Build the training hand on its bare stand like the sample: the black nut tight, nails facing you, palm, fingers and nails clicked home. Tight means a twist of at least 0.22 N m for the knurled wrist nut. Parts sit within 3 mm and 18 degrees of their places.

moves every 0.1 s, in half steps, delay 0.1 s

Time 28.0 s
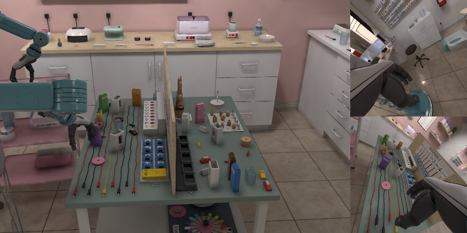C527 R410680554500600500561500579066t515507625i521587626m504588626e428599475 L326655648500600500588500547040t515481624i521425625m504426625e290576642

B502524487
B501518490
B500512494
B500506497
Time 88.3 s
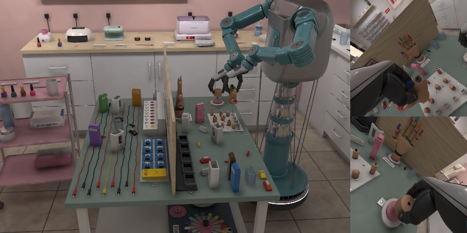C527 R565710747501600500400501495039t515519624i521573625m504573625e586630814 L575680682500600500600500504025t514475624i521436625m504435625e632613620

R501526499e505510491
R501522499e502506491
R501518499
R501514499
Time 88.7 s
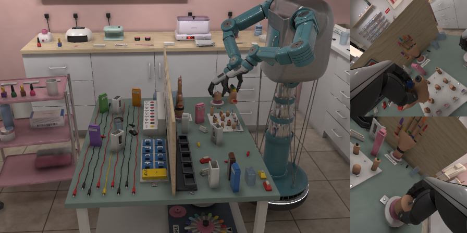C527 R565716747501600500400501495039t515519624i521573625m504573625e587632813 L575680682500600500600500504025t514475624i521436625m504435625e632613620

R501510499
hold
hold
hold
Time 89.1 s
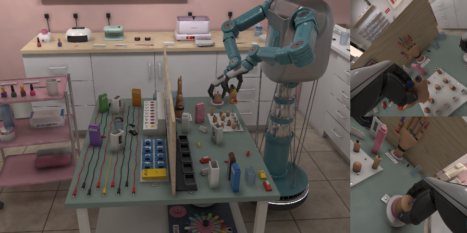C527 R565718747501600500400501495039t515519624i521573625m504573625e588634812 L575680682500600500600500504025t514475624i521436625m504435625e632613620

Rt501506500i500496500m500498500
Rt500501500i500499500m500499500
Rt500499500i500501500m500501500
Rt500498500i500501500m500501500
Rt500498500i500502500m500502500
Rt500497500i500503500m500502500
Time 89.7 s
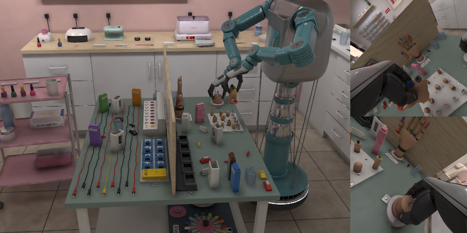C527 R565718747501600500400501495043t514517624i521575625m504575625e588634812 L575680682500600500600500504025t514475624i521436625m504435625e632613620

Rt501493500i500508500m500509500
hold
hold
hold
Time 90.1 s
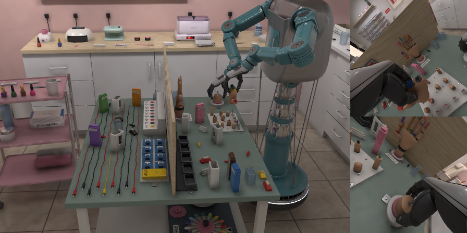C527 R565718747501600500400501495057t515511624i521583625m504583625e588634812 L575680682500600500600500504025t514475624i521436625m504435625e632613620

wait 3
Rm501500500
R500492503
R499476504
R498462514 Lt503480494
